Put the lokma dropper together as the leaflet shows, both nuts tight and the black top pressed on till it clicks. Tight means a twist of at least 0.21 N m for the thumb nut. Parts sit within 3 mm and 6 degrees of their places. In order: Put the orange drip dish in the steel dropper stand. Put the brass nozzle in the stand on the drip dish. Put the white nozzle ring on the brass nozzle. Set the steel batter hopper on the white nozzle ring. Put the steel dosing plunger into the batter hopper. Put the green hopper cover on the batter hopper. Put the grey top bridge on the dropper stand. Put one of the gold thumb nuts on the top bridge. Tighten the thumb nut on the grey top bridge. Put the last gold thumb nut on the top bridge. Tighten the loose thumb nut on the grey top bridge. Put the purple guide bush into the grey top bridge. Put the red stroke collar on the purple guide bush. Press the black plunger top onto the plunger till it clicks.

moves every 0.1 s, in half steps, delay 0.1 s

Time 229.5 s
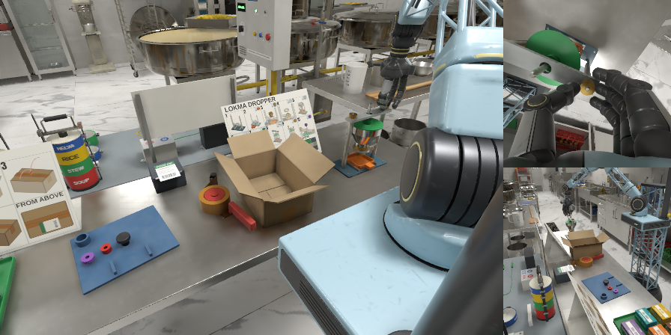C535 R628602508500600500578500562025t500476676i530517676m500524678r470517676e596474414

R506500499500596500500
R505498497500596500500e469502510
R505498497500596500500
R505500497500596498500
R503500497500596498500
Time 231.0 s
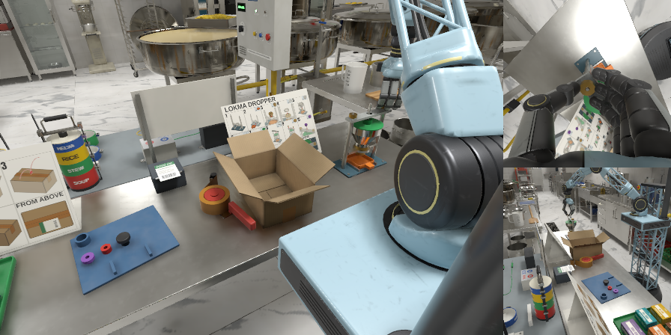C535 R628602508500600501469501405025t500476676i530516676m500524679r470516676e569480423

Rt500508497
Rr500501500
Rt500507498
Rt500503499m500496499
Rt500499500m500500501r500499500
Ri500501500m500501500r500500499
Rr500501500
Rt500499500i500502500m500501499r500502500
Rt500499500i500503500m500502500r500503501
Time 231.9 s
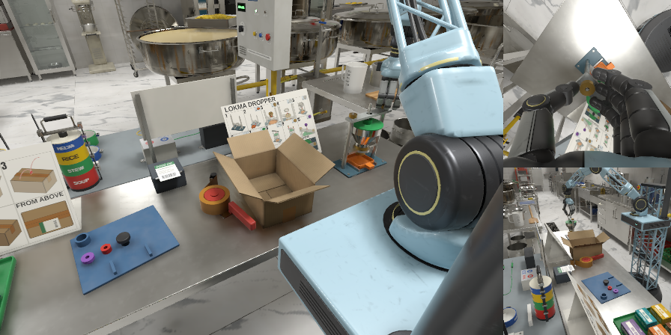C535 R628602508501600500466501406028t500474676i530517676m500525679r470517676e569480423

Rt500495500i500507501m500505500r500507501
Rt500490499i500512501m500507499r500512501
Rt500492499m500505499r500511501
Rt500496500i500507501r500508501
hold
Ri500502500
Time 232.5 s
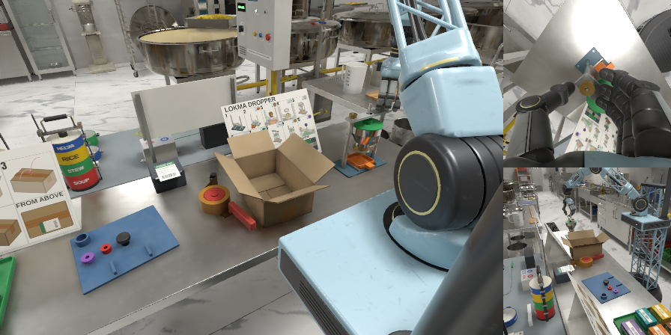C535 R628602508501600500466501406043t500466675i530529678m500532678r470529678e569480423

R496496501t500501500
R492490502i500501500r500501500
R488488501500488500500
R488494501500468500500
R491498498498444500500
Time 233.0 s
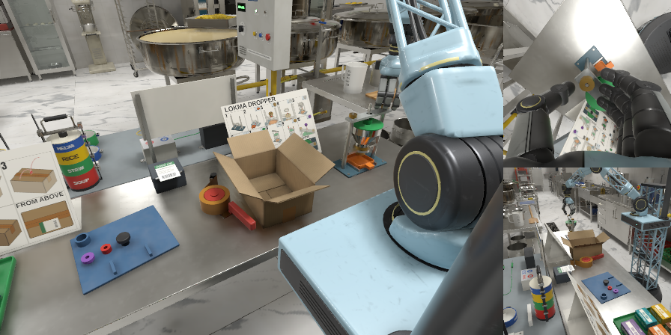C535 R626601508501600500473501404043t500466676i530531678m500532678r470531678e568479422

R495500495498424500500
R500498492500412500500
R501500489500406500500
R504500491500404500500e545482481
R504498493500404500500e547484482
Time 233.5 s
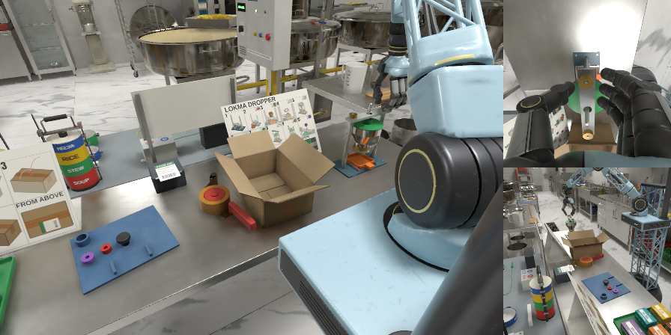C535 R626601507501600500547500412043t500466676i530531678m500532678r470532678e575476419

R507498494500406500500
R507500496500406500500
R507500496498406500500
R509500496498404500500
R508500498500404502500
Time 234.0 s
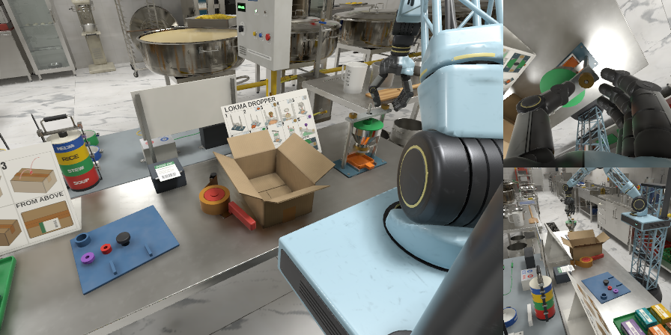C535 R628601505501600500599499490043t500466676i530531678m500532678r470532678e588472414

R508500500500406502500
R509498502500406500500
R507500504500406500500e545502491
R508500506500404500500
R508500506500404500500
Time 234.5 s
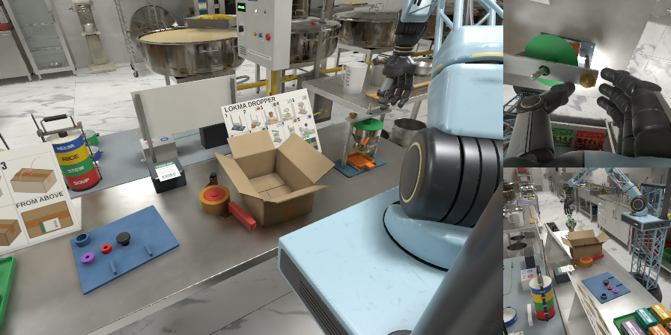C535 R630601506500600500570500571043t500466676i530531678m500532678r470532678e600473411

R504500507500406500500
R502500508500406500500
R502500508500406500500
R500500508500406500500
R498498509500404500500e540514494
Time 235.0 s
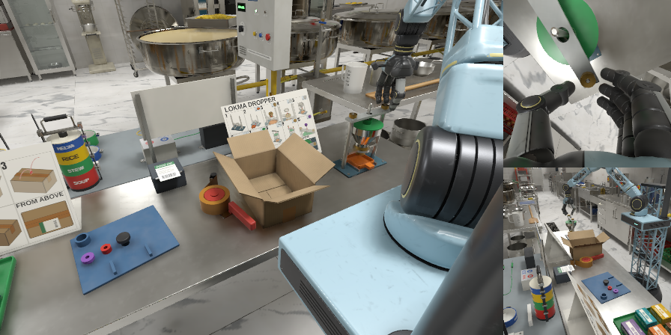C535 R631601508500600500490500599043t500466676i530531678m500532678r470532678e609475410

R496498509500404500500e542514494
R496500507500406500500e538514495
R496502507500406500500
R493504506500406500500
R493508504500412500500t500503500i500498500m500498500r500497500
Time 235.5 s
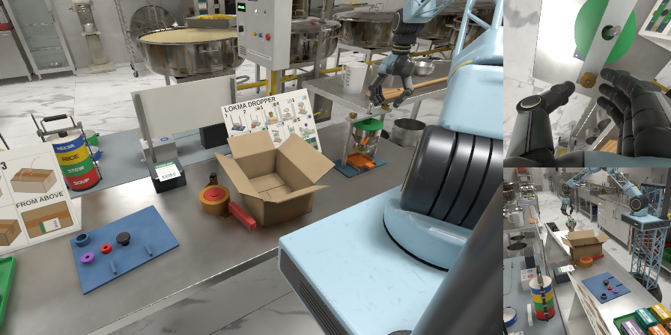C535 R630601510500600500416500554043t500466676i530531678m500532678r470532678e619479408

R494510501500428500500t500505500i500496500m500495500r500495500
R494508501500452500500t500507500i500493500m500493500r500493500
R498506500500478500500t500509500i500491500m500491500r500491500
R498502500i500490500m500490500r500495500
Ri500495500m500495500r500495500
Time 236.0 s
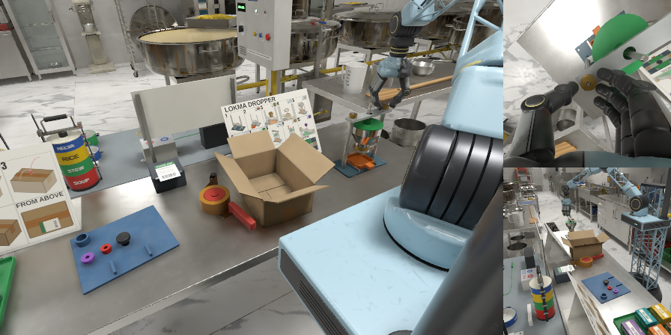C535 R629603511500600500402500519027t500474676i530523678m500524678r470523678e623481408

Rt500505500i500496500m500501500r500496500
Rt500503499i500500499m500498499r500498500
Rt500507497i500497499m500494498r500497499
Rt500505498i500499499m500494498r500499499
Rt500506498i500497499m500493498r500498499
Ri500498500
hold
Rr500499500
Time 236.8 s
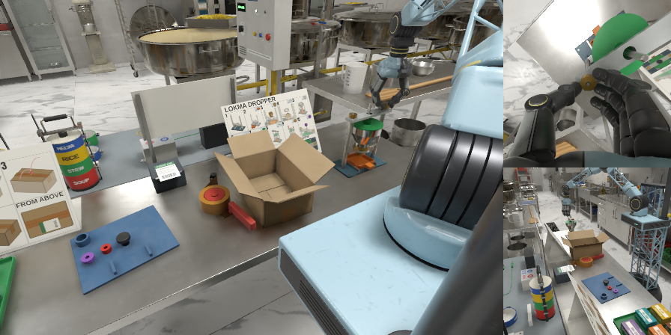C535 R629603511500600500402500519020t500479675i530517677m500522678r470517677e623481408

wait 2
R501498498500520500500
R503498497500544500500t500509497i500497499m500492498r500498499
R505498497500568500500t500511496i500496498m500490497r500497499e480490503
R507500494500586500500t500514495i500494498m500488497r500495499
R507498494500592500500t500516493i500494497m500487496r500495498
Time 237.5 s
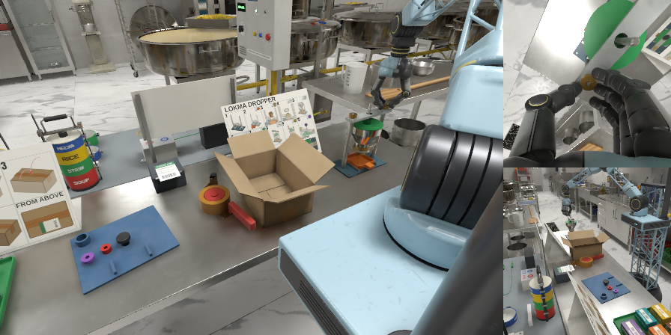C535 R630603510500600500421500561018t500480675i530516677m500522678r470514676e618479409

R504498493500594498500t500518492i500492497m500486495r500495498
R502498493500594500500t500519491i500491496m500484494r500495498
R502498493500594500500i500491497r500497499
R502498493500592500500t500520492m500484495e468490504
R501498494500592500500i500491497r500499500
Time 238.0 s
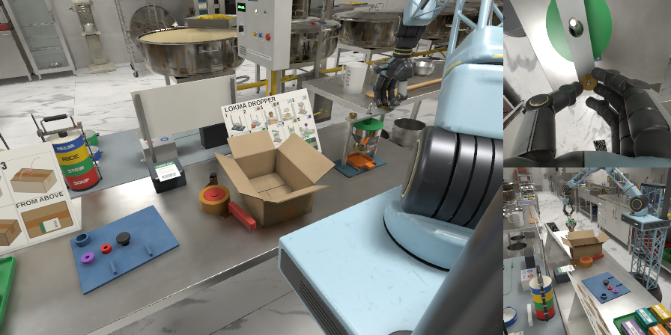C535 R631603508500600500496500600017t500481674i530515676m500521678r470509674e609476410

R499498494500594500500
R499498494500594500500
R497498495500594500500
R497498495500594500500
R497498497500594498500e465496507
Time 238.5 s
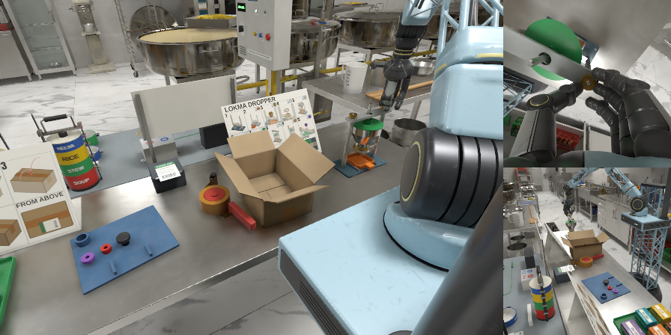C535 R630603506500600500568500573017t500481675i530515677m500521678r470508674e601474412

R495498497500594498500
R496498499500594500500
R496498501500594500500
R496498501500594500500
R497498503500594500500
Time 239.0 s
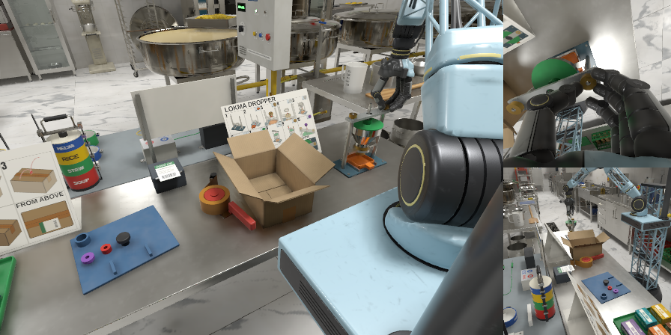C535 R627603505500600500599500486017t500481675i530515677m500521678r470508674e588473415

R497498503500594500500
R499498504500594498500
R499498504500594498500
R502498508502594500500e466510512
R504498509502596500500i500489496m500487495e470512513
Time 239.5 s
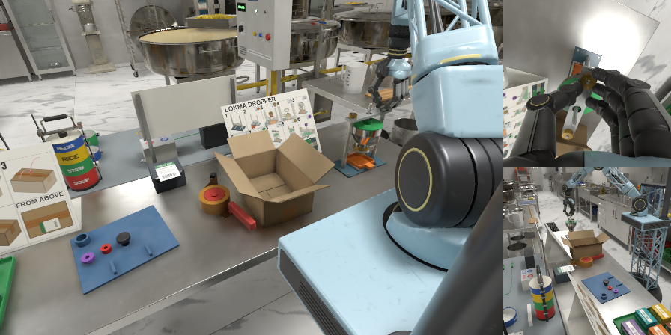C535 R625603506500600500561500421014t500481675i530516677m500519678r470508674e579475418

R506498509500594500500
R505500505500582500500
R506500501500564498500
R506500499500538498500i500492497m500483494
hold
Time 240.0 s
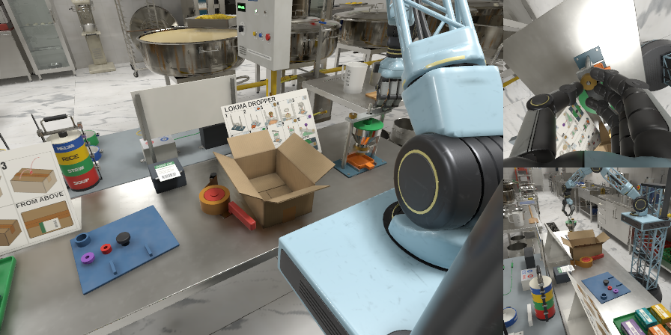C535 R625603509500600501494501400017t500481675i530513677m500522679r470508674e570479422

R505500495498506500500
hold
hold
R505500495500518498500
R505500497500532498500
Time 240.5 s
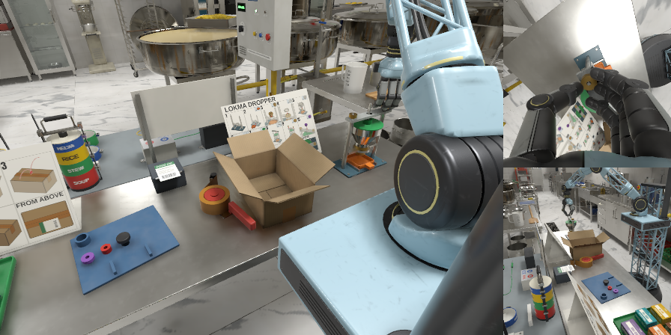C535 R625603509500600500492500400018t500481675i530513677m500522679r470508674e571479422

R503500497500536500500
R501500496500534500500i500494497m500480493
R501500496498522500500
hold
hold
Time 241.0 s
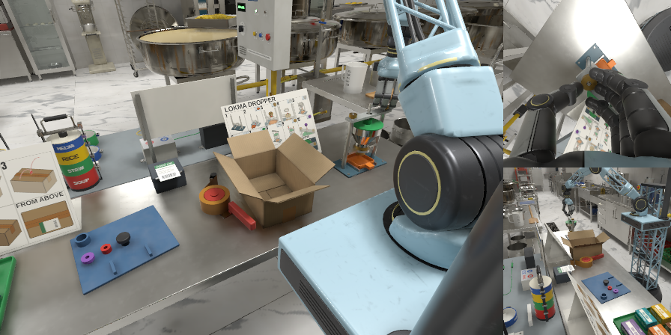C535 R625603510500600501467501406018t500481675i530512676m500523679r470508674e568481423

Rt500514494i500496498m500485495
Rt500505498i500498499m500495498
Rt500499500i500500501m500501500
Ri500501500r500501500
Rm500501500r500502500
Rt500500499i500502500m500501500
Rt500498499i500504500m500503500r500504500
Rt500494500i500511501m500506500r500511502
Rt500489500i500516501m500508499r500516503
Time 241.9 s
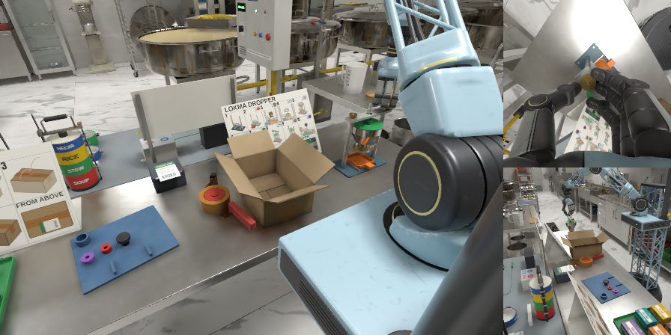C535 R625603509500600500466500406026t500477675i530516677m500526679r470511674e568481423

Rt500486500i500514501m500507499r500517503
Rt500492500m500503499r500512502
Rt500497500r500507501
R500498500m500499500
R500486500t500501500
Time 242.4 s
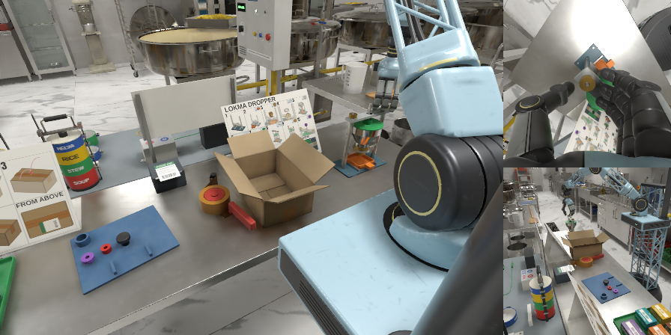C535 R626603509500600500467500406044t500465675i530531678m500532678r470530677e568481423

R500468500
R500452498
R500444498
R498452500
R498466500
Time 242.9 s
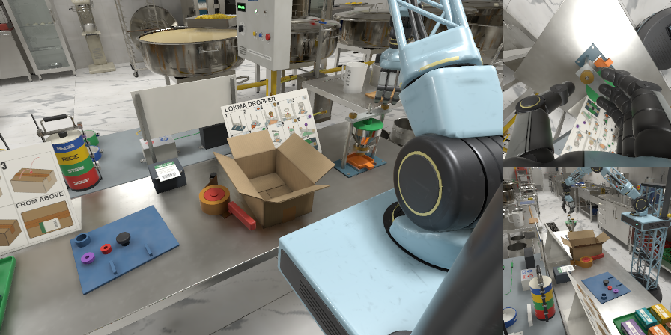C535 R626592509500600500467500406043t500466675i530532678m500532678r470531678e567476420

R500484500
hold
hold
hold
Rt500500501i500501500r500502501
Rt500492504i500514503m500508503r500515504
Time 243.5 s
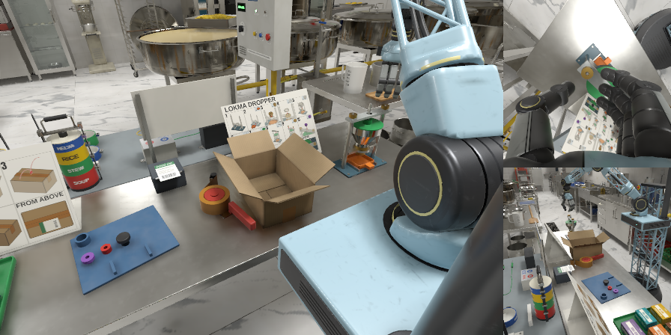C535 R626589509500600500467500406043t500466675i530532678m500532678r470531678e567476419

Rt500473506i500543503m500527505r500543503
Rt500455503i500565494m500543502r500564494
Rt500451497i500567482m500543498r500567482
Rt500467495i500550477m500534495r500551477
Ri500526485r500526485
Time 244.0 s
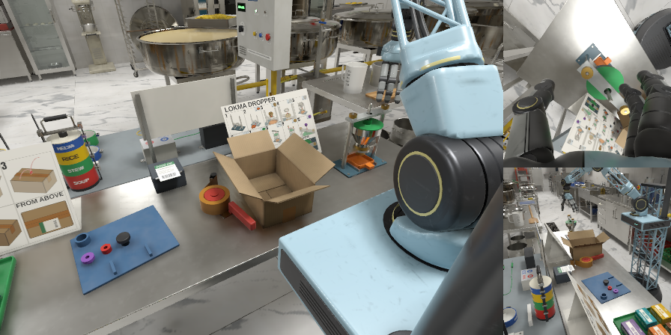C535 R626589509500600500467500406143t500416679i530611667m500583680r470611667e567476419

Rt500490497i500513491r500514490
Rt500494498i500506495m500502499
R498500499t500499499m500499500
R483502490500494498500t500505500m500495500
R464502480499486494500t500508500m500492500
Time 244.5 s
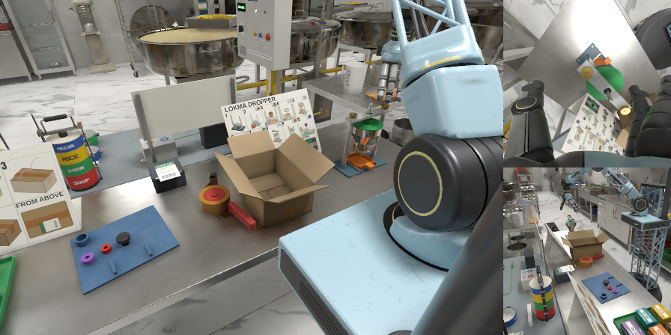C535 R624589508500600500468500405152t500410677i530624657m500588679r470625657e566475418

R436504464498476490500t500510499m500490499
R412508452497466488500t500510499m500490499
R395510443499458486500t500508499m500490499e440450439
R388510437499454486500t500507500m500490500
R385510434499454486500t500506500m500490500
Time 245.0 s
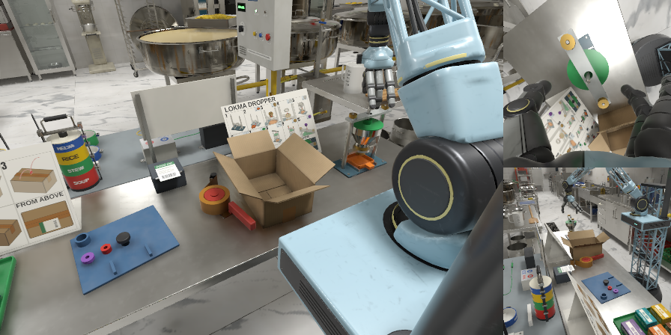C535 R604591498510600501496501400127t500423676i530624657m500573678r470625657e555467408

R383512434500454484500t500507500m500489500
R383512434502454483500t500507499m500489500
R385510434502454485500t500508499m500489500
R389510435503456487500t500508499m500489500e461470425
R394512437505458488500t500508500m500489500e472472429
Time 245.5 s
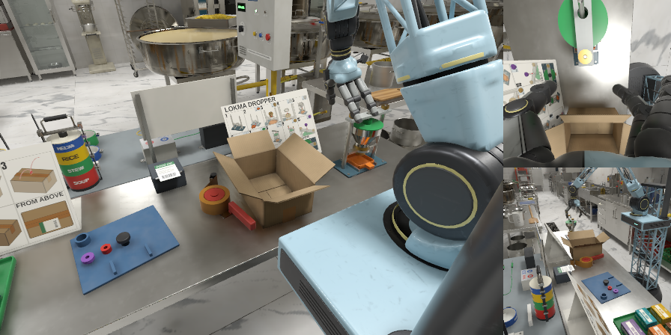C535 R574594480522597510539500408100t500433676i530624657m500556678r470625657e539456388

R399512442505460488500t500509500m500489500e477476433
R404510445506462490500t500509500m500488500
R409508448506464492500t500510500m500488500
R415508449506466492500t500509500m500495500
R420510450506468492500t500509500m500495500
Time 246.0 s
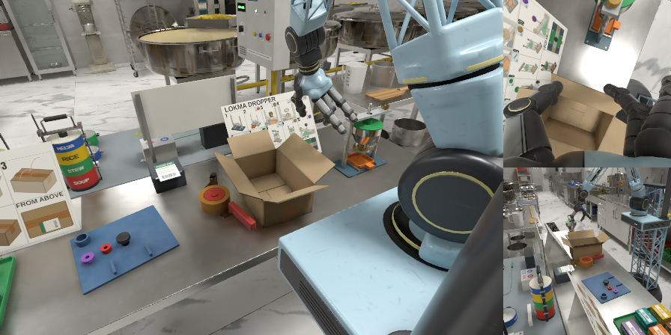C535 R545597465525593526571500430069t500446676i530624657m500539678r470625657e530449367

R413510447507464494500t500510500m500496500
R399510440505458497500t500511500
R391512434503456497500t500507500m500499500
R389512435502454500500t500505499i500498502m500491498r500499501e491492455
R389512435500454500500t500501500i500501500m500499500r500500499e499492463
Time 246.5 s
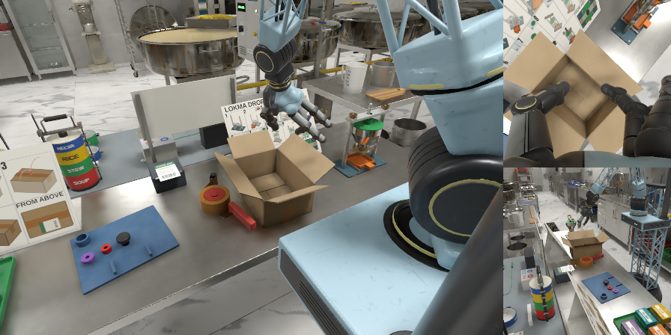C535 R521600451518591537591499458054t500458676i530624657m500535678r470625657e524448355

R391512434500454500500t500503500e498494467
R389512435500452502500t500503500i500500501m500499500r500501499
R387512435500452502500t500509499i500494505m500488497r500499500
R390512436500454502500t500502500i500499500m500502500r500504496e477504466
R390512436499454502500t500501500i500502498e473508467
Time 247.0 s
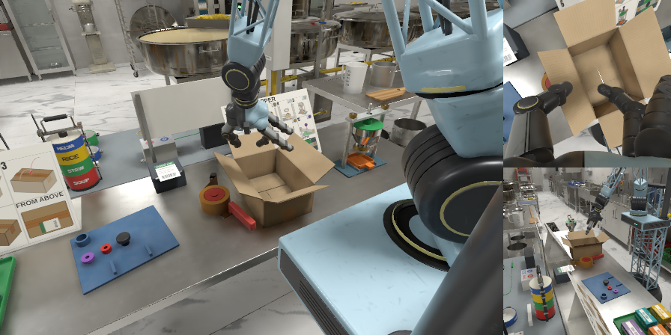C535 R487603433499591542600499505040t500464675i530619662m500527676r470618662e520447343

R390512436498452500500t500499501i500503497m500508502r500508493e481506480
R390512438500452502500i500503497r500505496e488506495
R392516438500454502500i500505496r500505496e487506507
R392520436500452502500i500505496e483510516
R390526438499452502500e477514522
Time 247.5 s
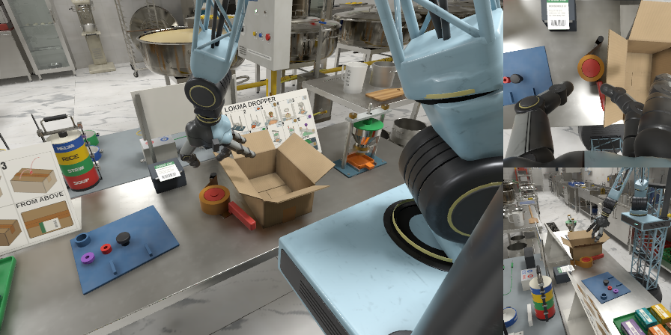C535 R460607418483591539590499543049t500463676i530620661m500535678r470624658e515449339

R393532440499452502500i500504496e470520530
R391536442499454502500
R393540442499456502500
R397546443499458502500i500501499
R398550445499458502500
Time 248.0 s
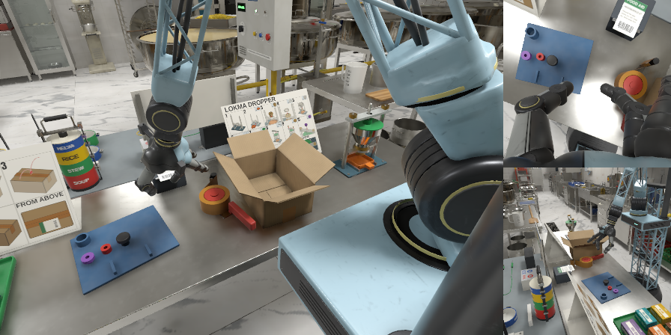C535 R428618400467591527562499579049t500463676i530625657m500535678r470623658e502457347

R398554445499458502500
R401558448498458500500
R401562448498458500500
R401562448497458503500
R406560451497460503500
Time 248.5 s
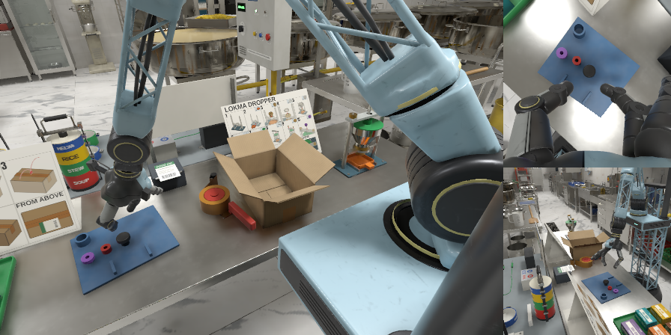C535 R400634384460591512527499596049t500463676i530625657m500535678r470623658e487473360

R415554457499464502500
R432546467499472502500
R452538481499482502500
R472530495499490502500e485538532
R483522498e488526519
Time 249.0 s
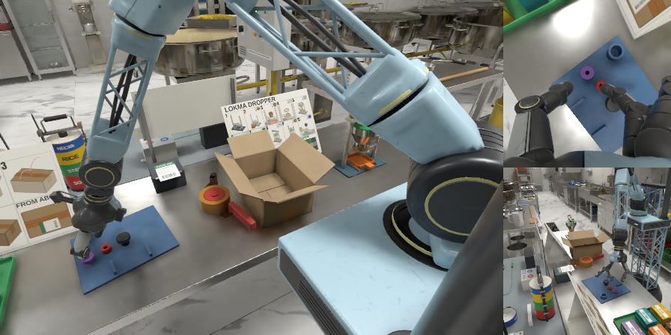C535 R384645376458591502505499600049t500463676i530625657m500535678r470623658e479486370

R490516502e489516507
R494510501e492510500
R499506502e496506499
hold
hold
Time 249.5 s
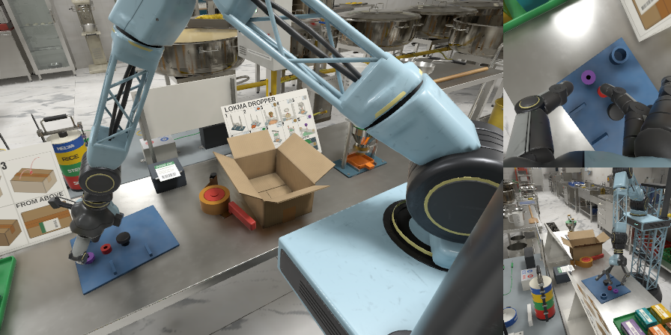C535 R382648376458591502504500600049t500463676i530625657m500535678r470623658e477490373

hold
R491518504
R483536506
R481544505
R482536502
R486528501
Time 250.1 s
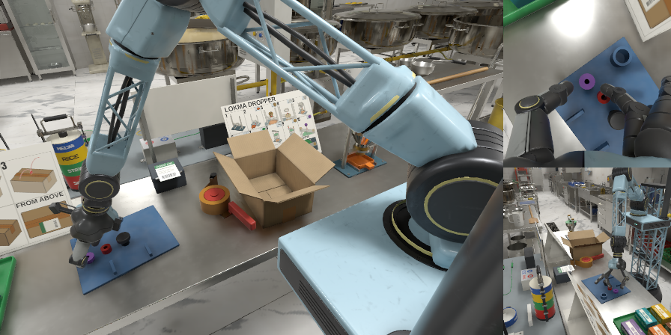C535 R379655377458591501504500600049t500463676i530625657m500535678r470623658e472497373

R488526501
R492516500
hold
hold
Rt500502500m500498500
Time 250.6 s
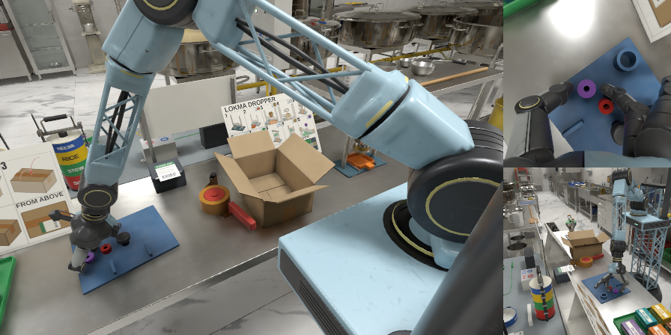C535 R377660378458591502504500600048t500463676i530625657m500535678r470623658e470501373

Rt500505500m500495500
Rt500509500m500491500
Rt500511500m500489500
Rt500502500m500498500
Rt500505498i500498502m500494498r500500499
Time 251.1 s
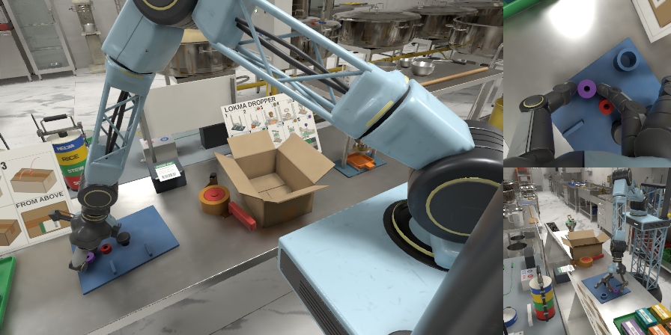C535 R377660377458591501504500600031t500471676i530625657m500525678r470623658e470501373

Rt500508498i500493506m500490497r500497503
Rt500510497i500493506m500486496r500493506
R500498500t500506499i500492506m500492498r500492506
R500486502t500504499i500492506m500495499
R500474500i500492506
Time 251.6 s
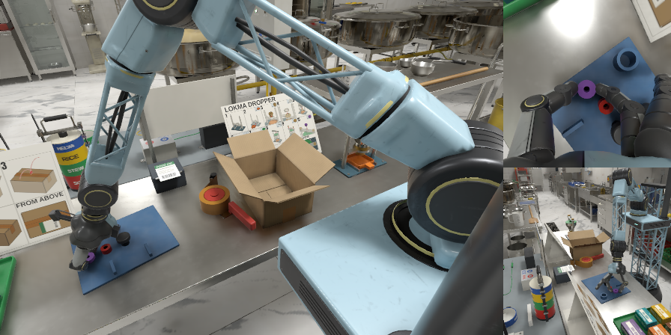C535 R377659378458591502504500600028t500472676i530615665m500524678r470613667e471500373

R500472500i500492505r500496503
R500478500i500492505r500495503
R500486500
R502490500i500495503r500499501
Rr500498501
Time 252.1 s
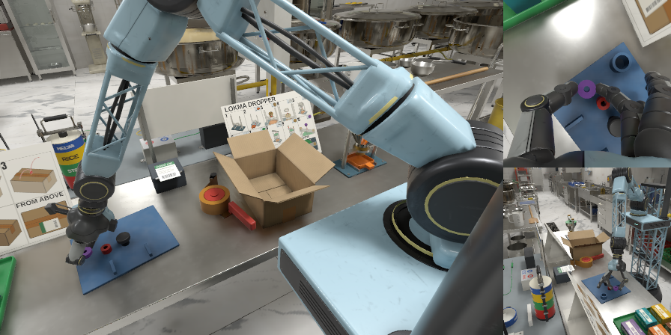C535 R377654378458591502504500600029t500472676i530605671m500524678r470608670e473497374

Rr500499501
Rr500501499
Rr500500499
Rr500501499
Rr500498501
R500496502r500496502
R510482506500504500500
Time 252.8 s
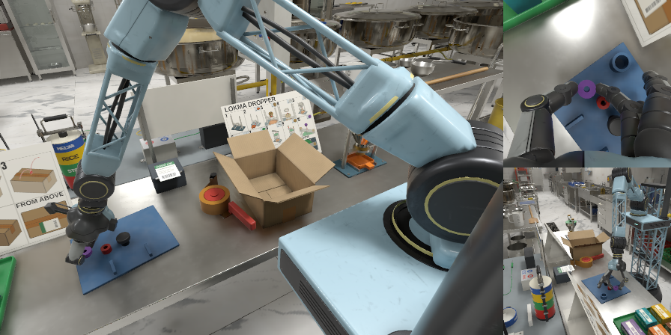C535 R377653378458591502504500600029t500472676i530603672m500524678r470607670e473496374

R521466511500506500500
R545448522500512500500m500493498r500498501
R571442536500520500500i500498501m500494498r500498501
R587432544500524500500
R594426547500526498500t500506499i500497501m500492498r500497502
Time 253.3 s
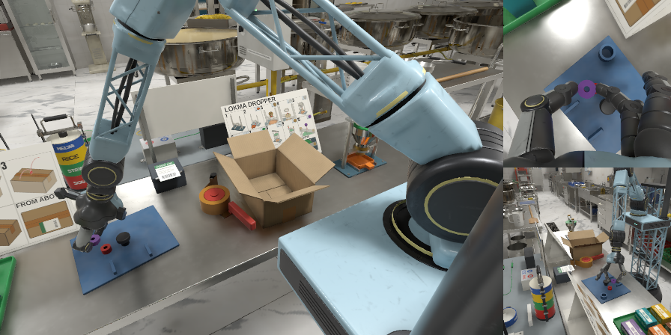C535 R386644383458590506513500599029t500472676i530602673m500524678r470602673e480485370

R597424550501528498500t500507498i500496502m500491497r500496502
R597424552501528498500i500496502m500489496r500495502
R597426550500528498500t500508498i500496502m500487496r500496502
R600432556500528498500t500509497m500486495r500497501
R604438555500528498500i500498501
